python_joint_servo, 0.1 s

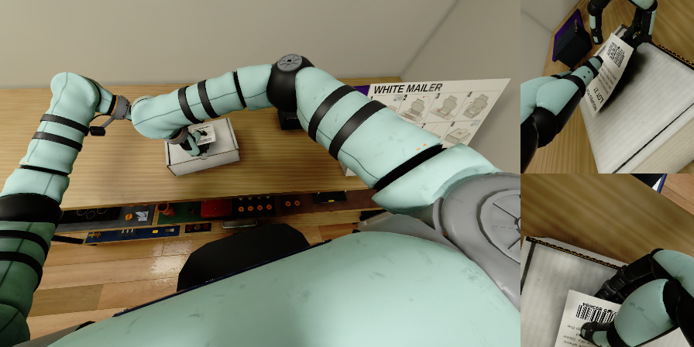R joints 93 9 -87 72 109 -106 -35, 485 37 964, 70 -45 -55, -53 19 -83, 21, tips 13 23 105, 18 56 106, 4 56 105. L joints 53 36 -27 69 119 -102 -32, 546 166 960, 0 -6 -100, -1 100 -6, 25, tips 48 -87 63, 23 -120 82, 4 -129 86. Torso joints 302. Base. Head -17 58. Camera 93 -18 1412, 44 -16 -88, -29 -96 2
right.servo_j([1.621, 0.159, -1.524, 1.258, 1.895, -1.856, -0.614])
right.gripper.move(0.021)
right.move_thumb(0.013, 0.023, 0.105)
right.move_index(0.018, 0.056, 0.106)
right.move_middle(0.004, 0.056, 0.105)
left.servo_j([0.929, 0.620, -0.468, 1.197, 2.071, -1.788, -0.554])
left.gripper.move(0.025)
left.move_thumb(0.048, -0.087, 0.063)
left.move_index(0.023, -0.120, 0.082)
left.move_middle(0.004, -0.129, 0.086)
torso.move(0.302)
base.move(0.000, 0.000, 0.000)
head.move(-0.300, 1.018)

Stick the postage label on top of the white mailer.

right.servo_j([1.597, 0.131, -1.477, 1.125, 2.016, -1.898, -0.744])
right.gripper.move(0.020)
left.servo_j([0.932, 0.592, -0.482, 1.198, 2.039, -1.766, -0.551])
left.move_index(0.023, -0.121, 0.081)
left.move_middle(0.004, -0.129, 0.085)
